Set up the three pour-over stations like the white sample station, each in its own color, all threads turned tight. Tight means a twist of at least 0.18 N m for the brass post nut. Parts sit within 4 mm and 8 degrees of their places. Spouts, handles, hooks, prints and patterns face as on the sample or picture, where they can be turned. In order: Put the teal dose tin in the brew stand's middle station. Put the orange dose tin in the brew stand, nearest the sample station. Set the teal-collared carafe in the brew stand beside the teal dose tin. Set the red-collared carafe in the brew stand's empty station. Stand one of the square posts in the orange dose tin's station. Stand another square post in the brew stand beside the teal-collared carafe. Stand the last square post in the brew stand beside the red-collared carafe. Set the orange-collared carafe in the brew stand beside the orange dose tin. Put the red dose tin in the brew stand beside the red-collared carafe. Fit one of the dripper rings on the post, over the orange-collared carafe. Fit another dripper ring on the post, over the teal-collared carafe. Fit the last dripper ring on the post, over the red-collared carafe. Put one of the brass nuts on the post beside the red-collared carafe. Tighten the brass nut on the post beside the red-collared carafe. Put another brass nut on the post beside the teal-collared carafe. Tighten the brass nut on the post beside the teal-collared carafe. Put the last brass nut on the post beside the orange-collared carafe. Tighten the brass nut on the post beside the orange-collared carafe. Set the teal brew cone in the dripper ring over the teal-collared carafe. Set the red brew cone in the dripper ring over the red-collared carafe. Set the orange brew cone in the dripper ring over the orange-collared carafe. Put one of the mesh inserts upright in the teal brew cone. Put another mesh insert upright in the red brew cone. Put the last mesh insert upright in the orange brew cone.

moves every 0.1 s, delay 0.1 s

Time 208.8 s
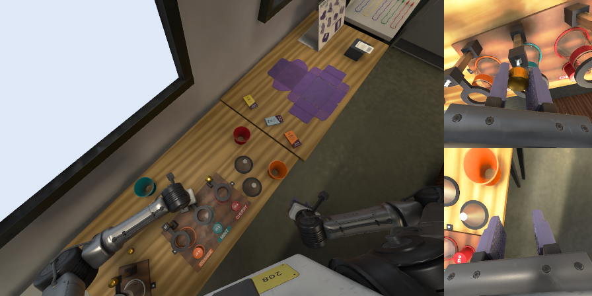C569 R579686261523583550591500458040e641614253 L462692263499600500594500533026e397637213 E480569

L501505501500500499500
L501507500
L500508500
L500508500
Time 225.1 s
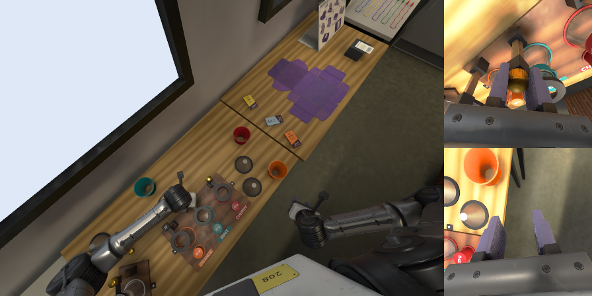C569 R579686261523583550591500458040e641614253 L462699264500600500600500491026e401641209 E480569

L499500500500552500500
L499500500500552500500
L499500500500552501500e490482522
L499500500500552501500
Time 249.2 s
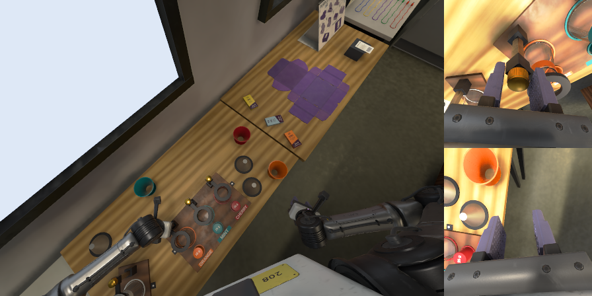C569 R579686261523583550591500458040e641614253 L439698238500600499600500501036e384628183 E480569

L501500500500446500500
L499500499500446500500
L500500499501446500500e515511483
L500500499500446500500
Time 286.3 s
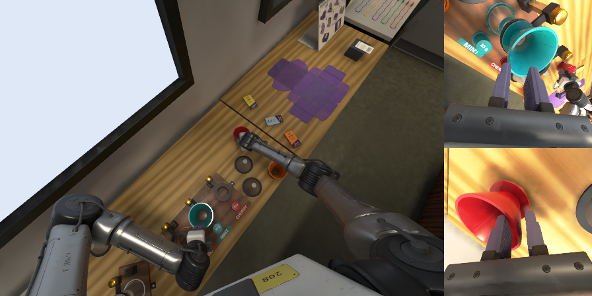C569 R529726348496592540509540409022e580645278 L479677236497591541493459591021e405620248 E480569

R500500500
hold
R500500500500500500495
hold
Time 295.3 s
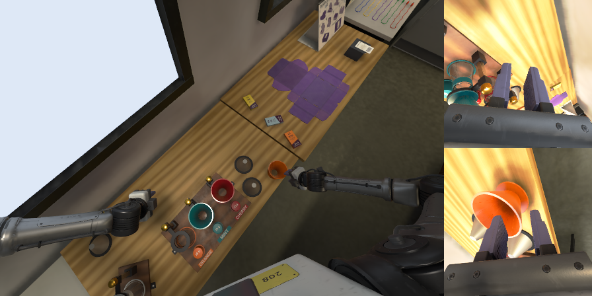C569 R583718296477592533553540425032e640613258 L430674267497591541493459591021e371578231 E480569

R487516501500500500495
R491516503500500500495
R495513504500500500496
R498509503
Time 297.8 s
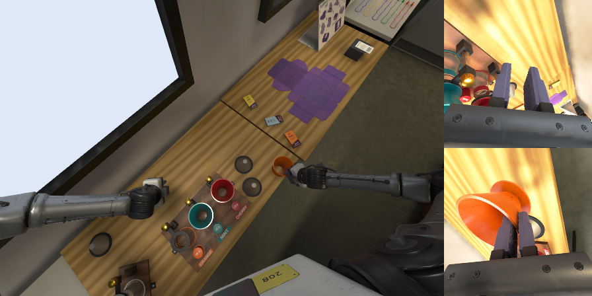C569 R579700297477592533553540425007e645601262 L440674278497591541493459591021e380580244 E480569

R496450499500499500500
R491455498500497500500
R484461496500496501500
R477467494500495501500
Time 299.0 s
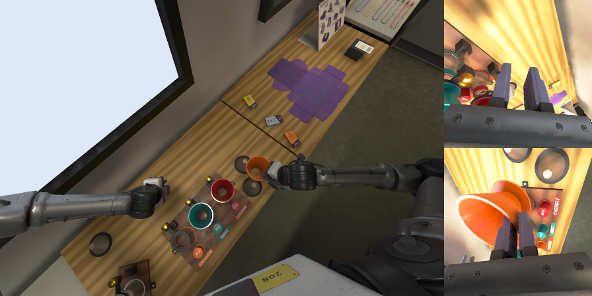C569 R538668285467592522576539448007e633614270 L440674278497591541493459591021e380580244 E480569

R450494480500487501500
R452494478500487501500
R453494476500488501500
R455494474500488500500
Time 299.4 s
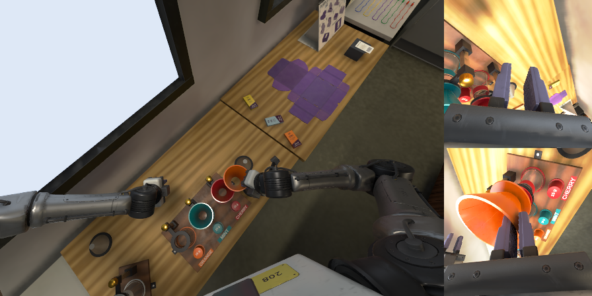C569 R519666277463592516583540462007e620626274 L440674278497591541493459591021e380580244 E480569

R456494471500487500500
R457493469500487501500
R459493467500487501500
R461494465500487500500
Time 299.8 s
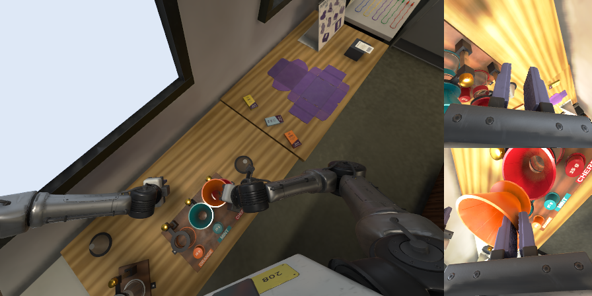C569 R498663263461592508590540481007e593641277 L440674278497591541493459591021e380580244 E480569

R462494463500487500500
R462494461499487501500
R462494461499487501500
R463494461500488500500
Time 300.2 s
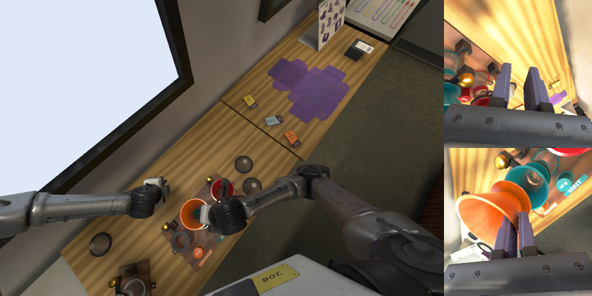C569 R483661248460592501591540496007e576646276 L440674278497591541493459591021e380580244 E480569

R465496463500488500500
R468500466500488501500
R473509472500488501500
R480520478500489500500
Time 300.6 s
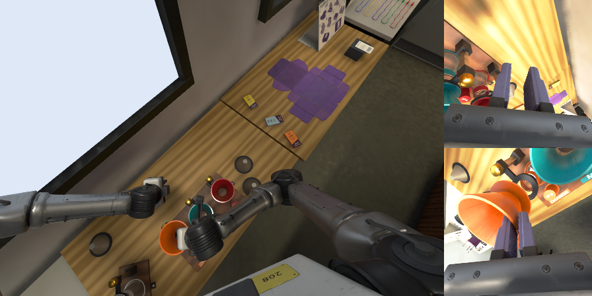C569 R467661232460592493590540515007e552649272 L440674278497591541493459591021e380580244 E480569

R488533486499490500500
R495542493499490501500
R499544498500492501500
R501539500500494500500
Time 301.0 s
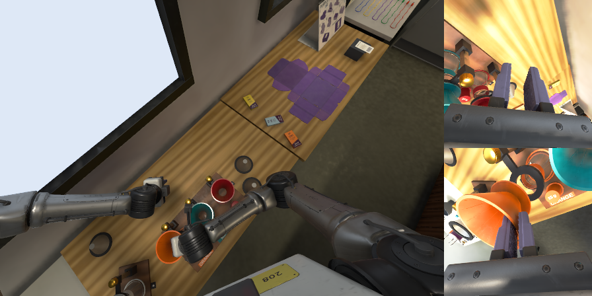C569 R464677227462592487587540528007e553649270 L440674278497591541493459591021e380580244 E480569

R501528501500496500500e507502497
R501517501500497500500e505502497
hold
R500502500
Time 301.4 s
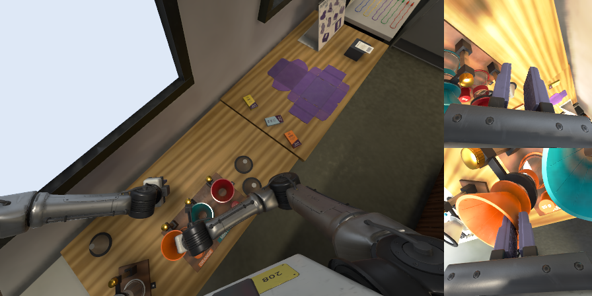C569 R464686227463592485586540532007e554650269 L440674278497591541493459591021e380580244 E480569

R500500500
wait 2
R500501501
R500503501499500501500
R500506501
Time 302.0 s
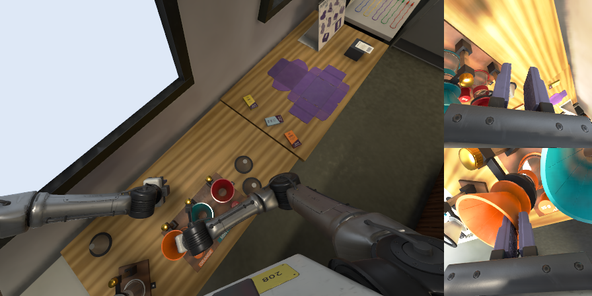C569 R464687228462591485586540532007e555650269 L440674278497591541493459591021e380580244 E480569

R500507500
R500507500
R500507500
R500506500
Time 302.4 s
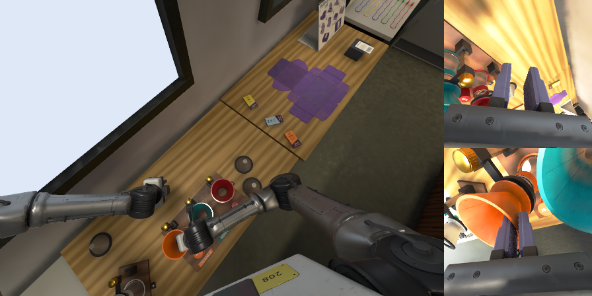C569 R464690227462591484586541532007e555650269 L440674278497591541493459591021e380580244 E480569

R500507501
hold
hold
hold
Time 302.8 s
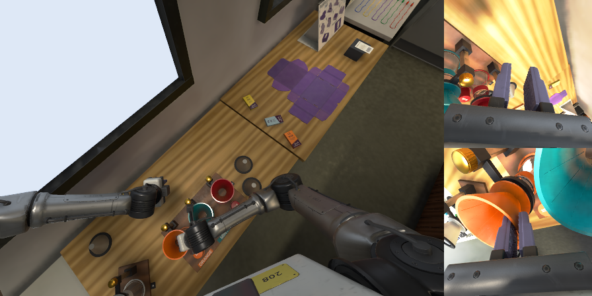C569 R464690227461591484585542532007e556651269 L440674278497591541493459591021e380580244 E480569

R499503501
R499500501
R499494501
R500489500
R500488500
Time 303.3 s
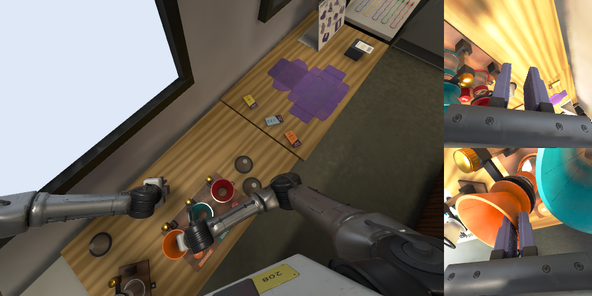C569 R464688228462591485586541531007e555650269 L440674278497591541493459591021e380580244 E480569

R500491500
hold
hold
hold
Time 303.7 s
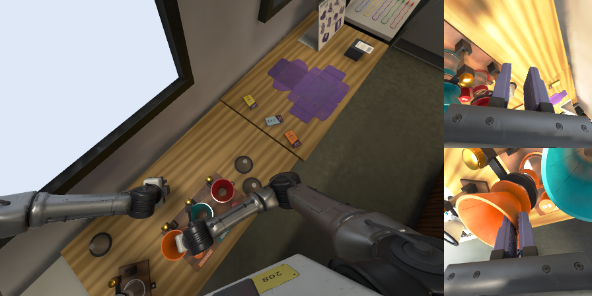C569 R464686228462591485586541532007e555650270 L440674278497591541493459591021e380580244 E480569

R500502500
R500504500
R500506500
R501507500
R501508500
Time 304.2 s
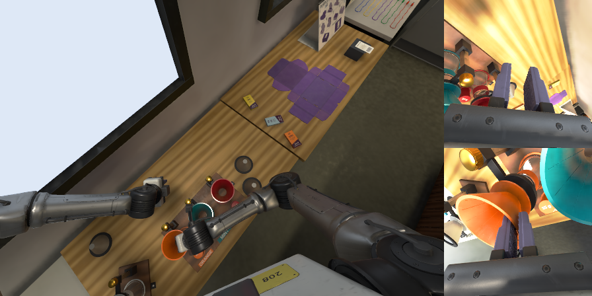C569 R464687228462591485586541531007e555650270 L440674278497591541493459591021e380580244 E480569

R500508500
R500508500
R500506500
R500504500
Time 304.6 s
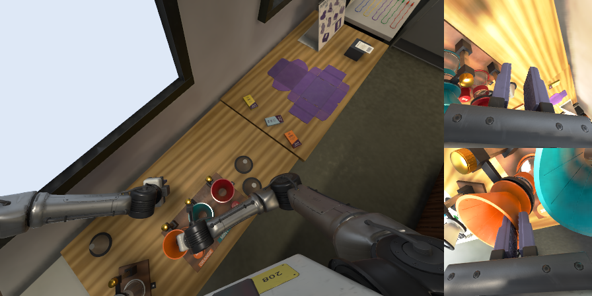C569 R464691228462591485586541532007e556651269 L440674278497591541493459591021e380580244 E480569

hold
hold
R500500500500500499514
hold
R500501500500500500500
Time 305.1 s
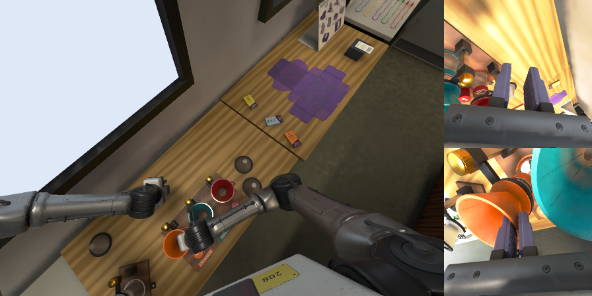C569 R464691228463592485586540532008e555651269 L440674278497591541493459591021e380580244 E480569

hold
R500500500
hold
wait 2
R503493501
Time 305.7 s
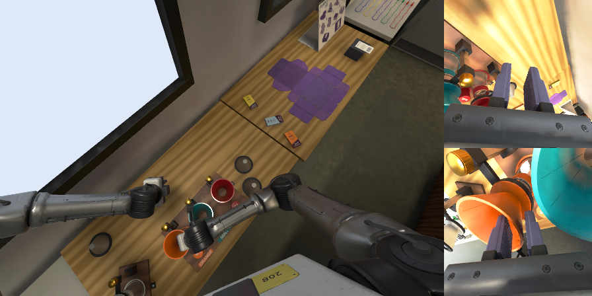C569 R464692228462591485586540532021e556651269 L440674278497591541493459591021e380580244 E480569

R506484502
R507473504
R509466505500501499540
R519474513500505499540
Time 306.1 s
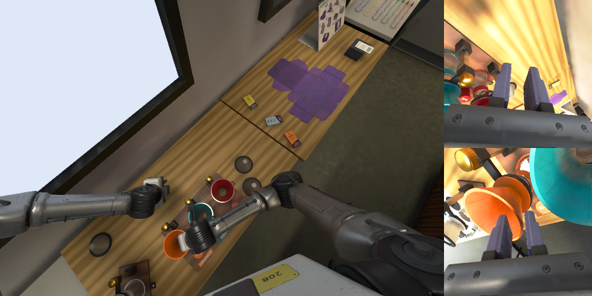C569 R466683229462591485586541532021e557649272 L440674278497591541493459591021e380580244 E480569

R531489522500508498540e532497508
R540500528500511497540
R542505530500513497540
R542507531499513497540
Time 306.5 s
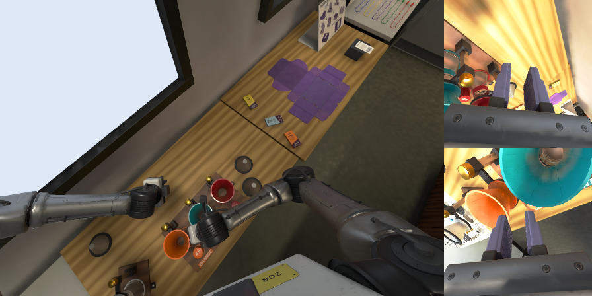C569 R480678238464593490591538520021e574647276 L440674278498591541493459591021e380580244 E480569

R543507531499513496540
R543507531500513496540
R543506531500512497540
R543506531500512497540
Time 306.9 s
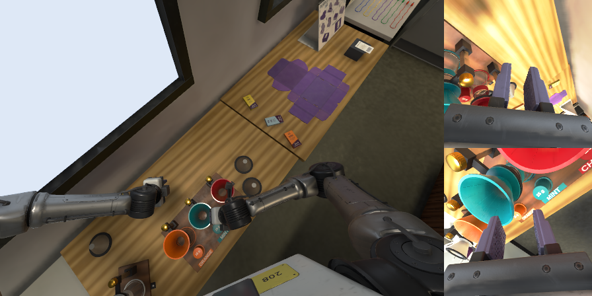C569 R496681250467594495594534503045e590642277 L440674278498591541493459591021e380580244 E480569

R543506532500513497540
R543507531500513497500
R543507530499513497500
R543506531499512496500
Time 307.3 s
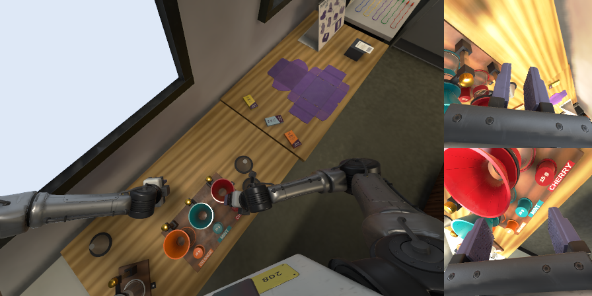C569 R518684265471596501594529483086e613629277 L440674278498591541493459591021e380580244 E480569

R543507531500512496500
R540510529500512497500
R536514525500513497500
R530520522500512497500
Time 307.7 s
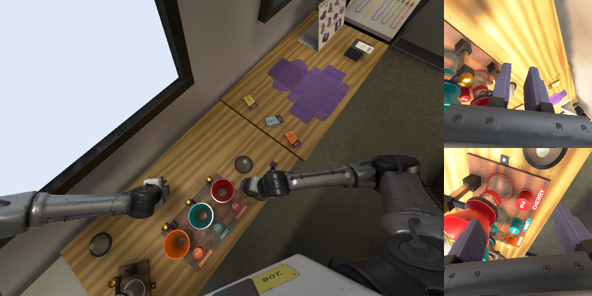C569 R536688278476597505591524466094e626619276 L440674278498591541493459591021e380580244 E480569

R524527517500511497500
R517534512500510497500
R511541508500510497500
R506546504500510498500
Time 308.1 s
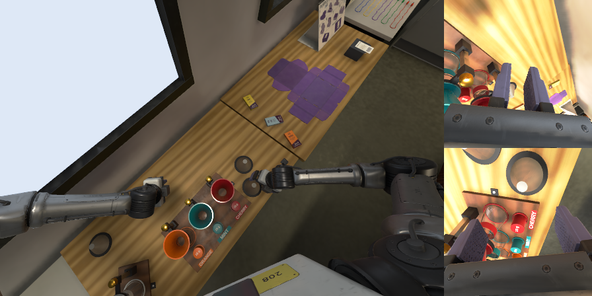C569 R545700285481598509585520451094e626621273 L440674278497591541493459591021e380580244 E480569

R503549501500509498500
R501545500500508498500
R500538500500507498500
R500527500500505498500
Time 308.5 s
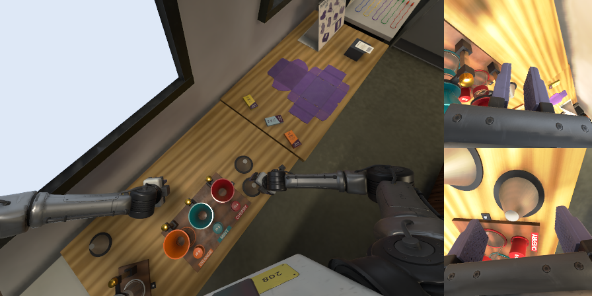C569 R546720285485598510578518440094e619631269 L440674278497591541493459591021e380580244 E480569

R500516500500503499500
R500507500
hold
hold
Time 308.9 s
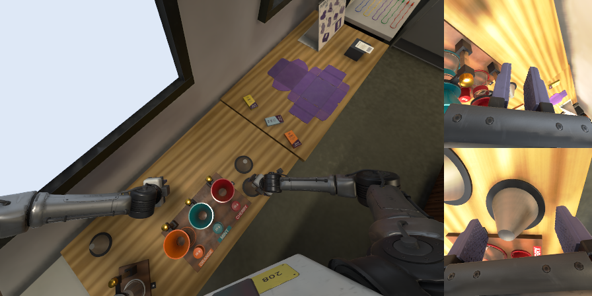C569 R546727285487599511576517437094e617633268 L440674278497591541493459591021e380580244 E480569

hold
hold
R498504499
R495508497
R493514495
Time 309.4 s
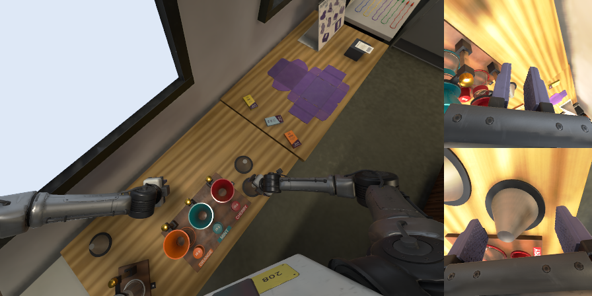C569 R546728285487599511576517437094e617633268 L440674278497591541493459591021e380580244 E480569

R493518495
R494519498
R496518500
R498514502
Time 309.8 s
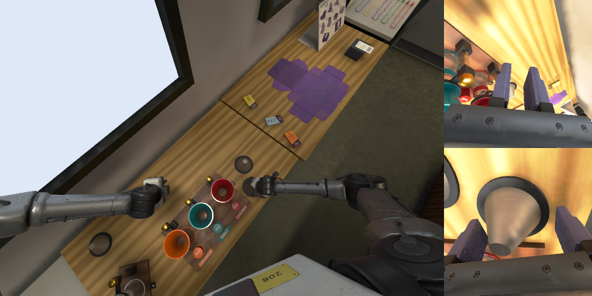C569 R543735284487599511576517437094e612638266 L440674278497591541493459591021e380580244 E480569

R499509501
hold
hold
hold
R500501500501500501497
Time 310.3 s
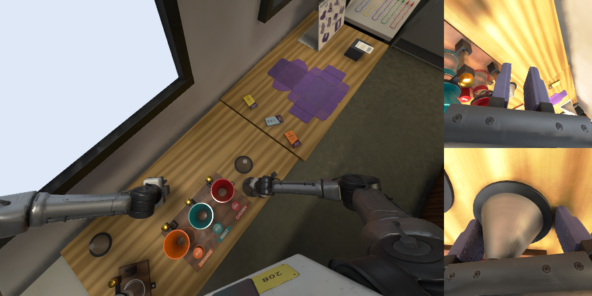C569 R542738284487599510576516437094e609640266 L440674278497591541493459591021e380580244 E480569

hold
hold
R500502500500500500500
R500501500500500500497
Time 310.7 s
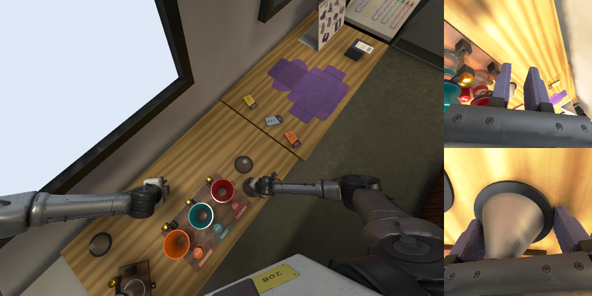C569 R542738284487599511576517437091e609640266 L440674278497591541493459591021e380580244 E480569

hold
R500501500
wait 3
R500496500499500501500
R500489500498500501500
R500477500496501501500
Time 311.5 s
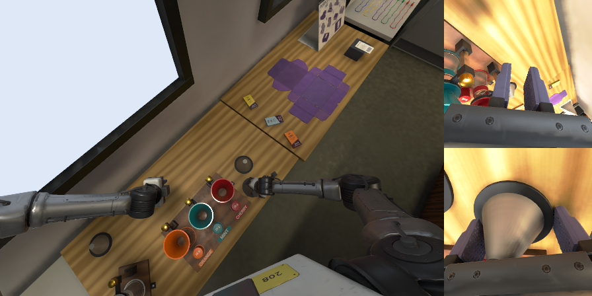C569 R542737284487599509576516437091e610639267 L440674278497591541493459591021e380580244 E480569

R500467499493502501500 L501499500500500499511
R500457499490502501500 L501499500501500498500
R500451499489502501500 L501498501503500498500
R500448498488502501500 L502496501506500495500
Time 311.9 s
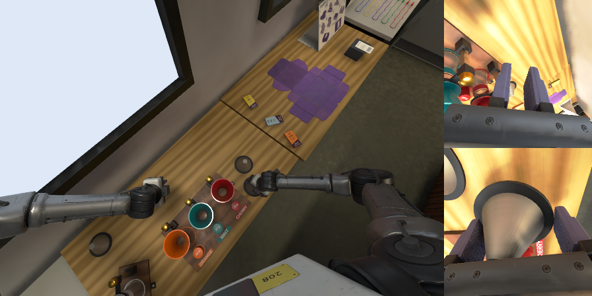C569 R542722283486599499574510434091e617630272 L440674278499591542493458590022e379580243 E480569

R499448497488502501500 L504493501509500492500
R496449498488503501500 L505492501511500490500
R493452499487503501500 L506491502513500489500
R487456499486502501500 L507489502514501488500
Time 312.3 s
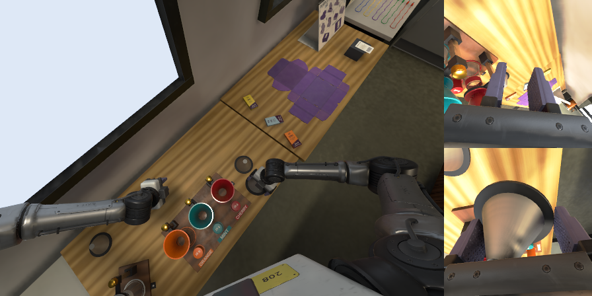C569 R541700282484597482571499430091e623621277 L442671279510583554487447584032e374585233 E480569

R480460500486502501500 L506488502514501488500
R473465501486503501500 L505489502514500488500
R467469502485504502500 L506489501514500488500
R461473503484504502500 L506489501514500488500
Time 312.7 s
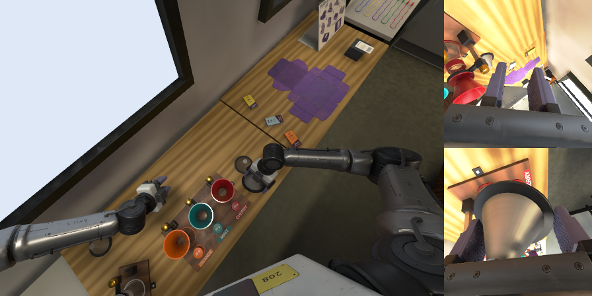C569 R534685283482592466569487429091e619620282 L444666280522570568478435573032e370590223 E480569

R455477504484503501500 L505488501514500488500
R452479504484503501500 L505488501515501488500
R451480504483503502500 L505488501515501488500
R451480504483504502500 L506488501514500488500
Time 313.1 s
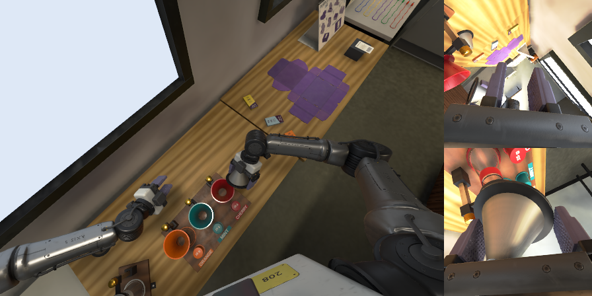C569 R513673284477579444565470431091e600626291 L447661280534546582464426557032e368600208 E480569

R450480505484504501500 L505487501514500488500
R450479505484504501500 L505487500514500488500
R451479505484503502500 L505488500514500488500
R451480505484503502500 L505488500515501488500
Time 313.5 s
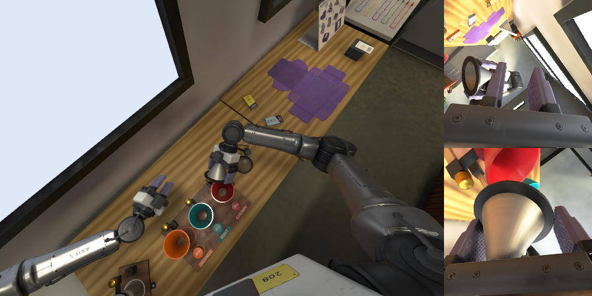C569 R494665286472565429563456436091e584630294 L449656280540525588452424543032e370605202 E480569

R452480505484504502500 L505487500514501488500
R457482504486504501500 L504488499512501489500
R465485504489503501500 L504490500511500491500
R475490503492502501500 L503493500508500494500
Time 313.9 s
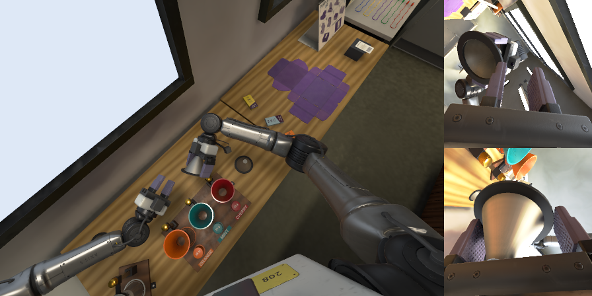C569 R472656289467544417561442445091e561631296 L451650280543498590438426527032e372612199 E480569

R485493502495501501500 L502497500504500496500
R493497500 L501499500502500498500
R498499500
R501501500500501500500
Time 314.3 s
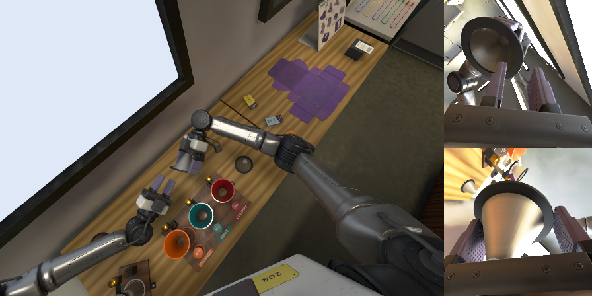C569 R466653289465538414561440449091e556631295 L452649280542490590434428523032e373613199 E480569

hold
R500500500
hold
hold
